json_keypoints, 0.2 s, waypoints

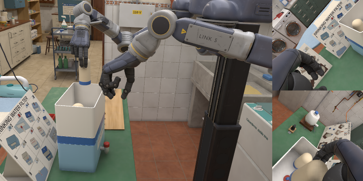R 524 -69 451, 0 -1 -100, 1 100 -1, 43, tips 15 17 124, 23 75 125, 6 74 125, -10 43 56, -22 42 51. L 391 325 470, 0 -1 -100, -94 35 0, 20, tips 15 -30 124, 24 -65 126, 6 -65 126, -10 -40 66, -21 -39 59. Base. Camera 418 972 740, -11 -92 -37, -99 10 6
{"right": {"points": [524.1, -68.6, 570.7, 523.5, -100.5, 450.8, 524.1, -37.9, 450.5], "thumb": [15.0, 16.8, 124.4], "index": [23.4, 74.6, 125.3], "middle": [6.2, 74.2, 125.3], "ring": [-10.0, 43.1, 55.7], "little": [-22.1, 42.2, 50.7]}, "left": {"points": [391.6, 325.9, 590.0, 372.6, 331.9, 470.0, 409.8, 318.1, 470.0], "thumb": [15.2, -29.8, 124.1], "index": [24.3, -64.5, 125.6], "middle": [5.8, -64.5, 125.8], "ring": [-9.8, -40.0, 66.1], "little": [-21.4, -38.7, 59.3]}, "base": [0.0, 0.0, 0.000]}

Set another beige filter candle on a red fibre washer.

{"right": {"points": [532.5, -42.6, 547.9, 534.3, -66.4, 427.9, 531.1, -18.6, 428.0], "thumb": [15.5, 34.4, 121.3], "index": [22.5, 66.5, 124.1], "middle": [6.2, 65.1, 123.1], "ring": [-10.1, 43.3, 55.6], "little": [-21.5, 41.7, 51.0]}, "left": {"points": [391.3, 326.2, 590.2, 372.2, 332.2, 470.3, 409.6, 318.4, 470.2], "thumb": [15.4, -29.7, 124.2], "index": [24.4, -65.0, 125.6], "middle": [6.1, -64.9, 125.8], "little": [-21.2, -38.6, 59.2]}}
